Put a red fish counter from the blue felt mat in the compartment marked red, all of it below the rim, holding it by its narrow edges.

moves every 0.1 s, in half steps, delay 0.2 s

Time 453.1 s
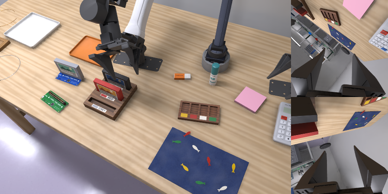C553 R476641375518559421595469499075 L583640358422553467562559448075

hold
R503502494
R508506486499502503491
R519510473500504504500
R531512459501504506482
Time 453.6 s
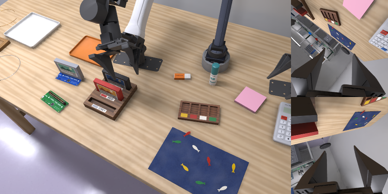C553 R476641375518559422595469499075 L583640358422553467562559448075

R543504443501508509500
R553486423496512509491
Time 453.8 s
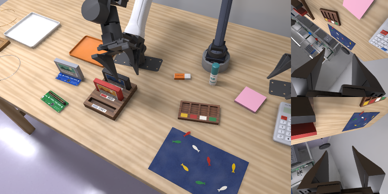C553 R478641374520559422595469501066 L583640358422553467562559448075

R563480406493516511500
R575478390489520513491
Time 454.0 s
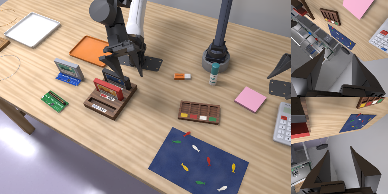C553 R483641372522560423596471505057 L583640358422553467562559448075

R584476375485522514500
R593480362485522514491
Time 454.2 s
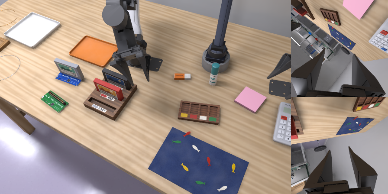C553 R489643369523563426596473507048 L583640358422553467562559448075

R597492360485522514500
R603498364485520511491
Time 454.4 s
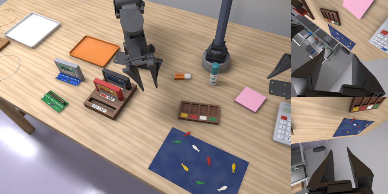C553 R497644363521565427597477507039 L583640358422553467562559448075

R610506367485518511500
R614516369487514510500
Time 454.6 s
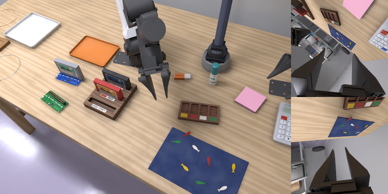C553 R505646355517567428598482505030 L583640358422553467562559448075

R613530372488510512500
R610546376492508514500
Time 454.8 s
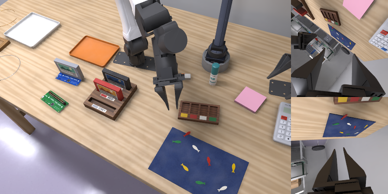C553 R513649346512568428599486504021 L583640358422553467562559448075

R596558391493504516500
R577566406496502516500
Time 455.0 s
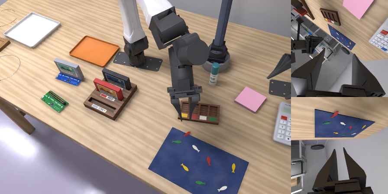C553 R521652338509568428599490503021 L583640358422553467562559448075

R549568432497500515500
R519570457500500512500
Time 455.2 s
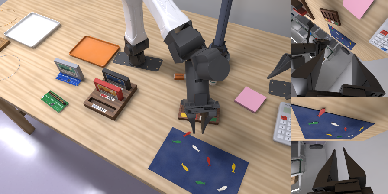C553 R529657330506569428600494503021 L583640358422553467562559448075

R502554476501500509500
R499532482
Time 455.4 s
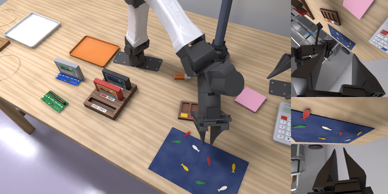C553 R534663326503570429600498503021 L583640358422553467562559448075

hold
hold
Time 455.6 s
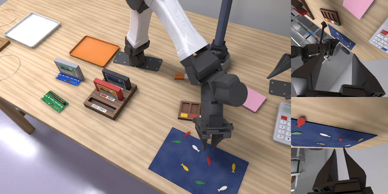C553 R534669324501572430600501503021 L583640358422553467562559448075

hold
hold
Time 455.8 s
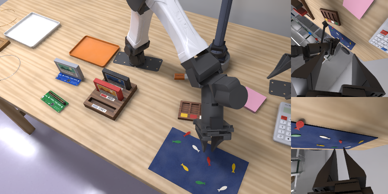C553 R534669324501572430600501503021 L583640358422553467562559448075

R502510487497502499500
R508510474498502492500
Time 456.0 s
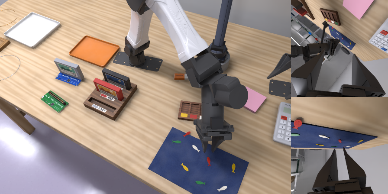C553 R534669324502571430600501503021 L583640358422553467562559448075

R519512461497504483500
R522518455497504479500
R522522457499504478500
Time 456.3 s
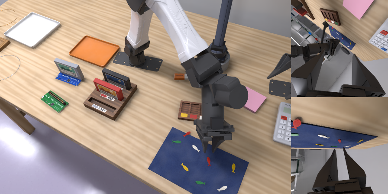C553 R534669323502571430600500503021 L583640358422553467562559448075

R516532472499504482500
R510542490503502489500
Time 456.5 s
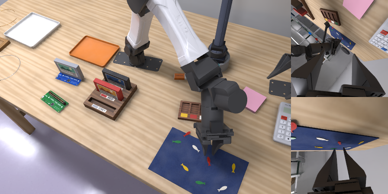C553 R534672322503572430600498501021 L583640358422553467562559448075

R507544496
R501544502
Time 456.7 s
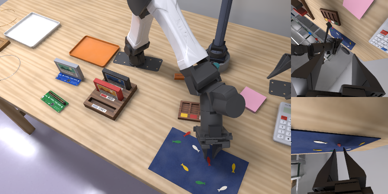C553 R535673320504572430600495501021 L583640358422553467562559448075

R496546509506502499500
R494544513508500502500
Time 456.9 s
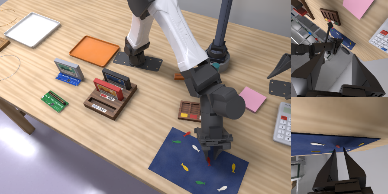C553 R535674320505571430600493501021 L583640358422553467562559448075

R494540510508500502500
hold
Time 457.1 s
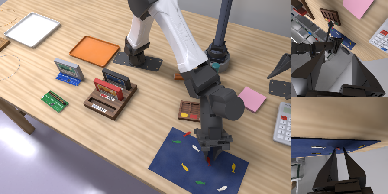C553 R535676320505572430600493501021 L583640358422553467562559448075

hold
R501492490495502499500
R507454475483504494500
R507446473482504492500
R507452473483504494500
R502484480490504499500
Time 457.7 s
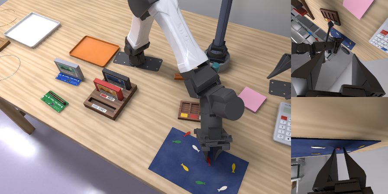C553 R535675320505571430600493501021 L583640358422553467562559448075

R498518489498504504500
R496534498503502505500
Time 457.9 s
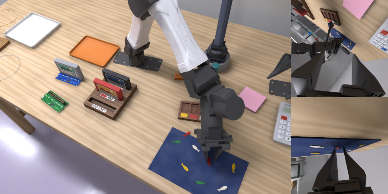C553 R536675319505570429600493501021 L583640358422553467562559448075

R494544506507502505500
R493542508507500505500
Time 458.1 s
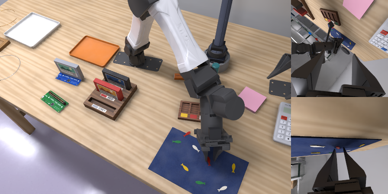C553 R535675319505570429600494500021 L583640358422553467562559448075

R495540507507500505500
hold
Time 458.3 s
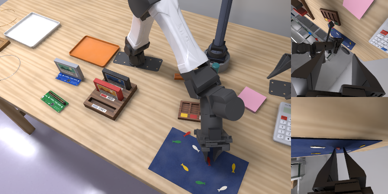C553 R535676319504571429600494500021 L583640358422553467562559448075

hold
R495538507507500505497
hold
R493538508507500505497
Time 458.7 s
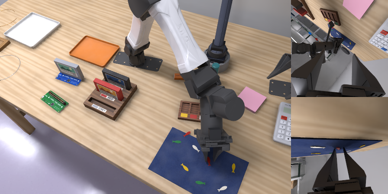C553 R535676319505571429600494500019 L583640358422553467562559448075

hold
R493538508507502505497
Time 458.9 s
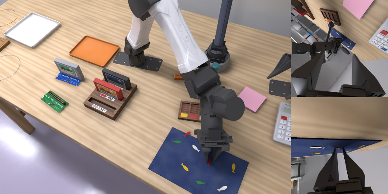C553 R536676319505571429600494500015 L583640358422553467562559448075

hold
R493538508507502505497
